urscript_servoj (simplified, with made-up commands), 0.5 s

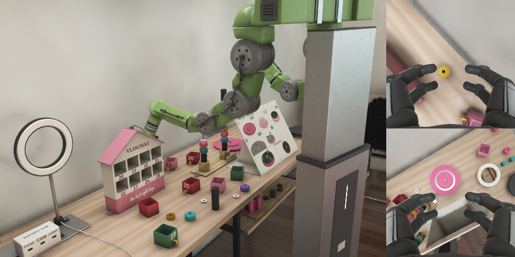R joints 3 -13 82 60 122 141 -137, 558 -239 312, 33 -7 -94, -23 -97 0, 52, tips 18 -34 133, 18 34 133, -18 33 133, -18 -34 133. L joints 10 15 30 53 129 97 -69, 621 388 98, 20 40 -89, 87 -49 -2, 48, tips 18 32 132, 18 -32 132, -18 -32 131, -18 33 132. Torso joints 749. Base. Camera -707 1031 674, 77 -56 -29, -60 -80 -4
right: servoj([0.0597, -0.2236, 1.4299, 1.0483, 2.1309, 2.4589, -2.3836])
right: rq_move(150)
right: set_thumb([0.018, -0.034, 0.133])
right: set_index([0.018, 0.034, 0.133])
right: set_middle([-0.018, 0.033, 0.133])
right: set_ring([-0.018, -0.034, 0.133])
left: servoj([0.1810, 0.2640, 0.5194, 0.9216, 2.2542, 1.7001, -1.2100])
left: rq_move(157)
left: set_thumb([0.018, 0.032, 0.132])
left: set_index([0.018, -0.032, 0.132])
left: set_middle([-0.018, -0.032, 0.131])
left: set_ring([-0.018, 0.033, 0.132])
set_torso([0.749])
set_base([0.000, 0.000, 0.0000])

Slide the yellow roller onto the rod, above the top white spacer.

right: servoj([0.0594, -0.2227, 1.4293, 1.0472, 2.1306, 2.4586, -2.3833])
right: set_middle([-0.018, 0.034, 0.133])
right: set_ring([-0.018, -0.033, 0.133])
left: servoj([0.2163, 0.2845, 0.4342, 0.8958, 2.2587, 1.5767, -1.0433])
left: rq_move(158)
left: set_thumb([0.018, 0.031, 0.131])
left: set_index([0.018, -0.033, 0.132])
left: set_ring([-0.018, 0.032, 0.131])
set_base([0.000, 0.000, 0.0003])
